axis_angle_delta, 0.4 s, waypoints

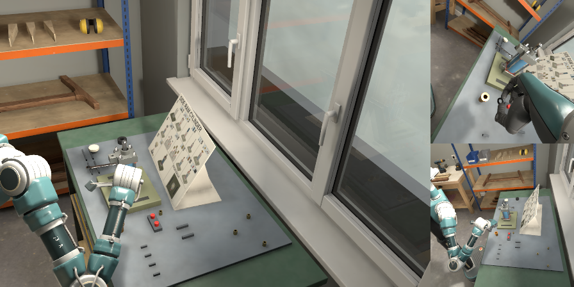R 305 -282 947, 0 1 -100, 78 63 1, 2, tips 17 34 106, 19 58 108, 6 44 66, -10 42 59, -22 41 53. Base. Camera -576 -924 1920, 78 29 -56, 39 -92 6

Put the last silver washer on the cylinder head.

position: 9.1 3.4 3.4; rotation: 0.00 -0.05 -1.00 9.1; gripper: 0.0; thumb: 0.0 0.6 -0.3; index: 0.1 -0.6 -0.3; middle: 0.0 0.1 -0.3; ring: 0.0 0.1 -0.3; little: 0.0 0.1 -0.2
base: 0.0 0.0 0.0
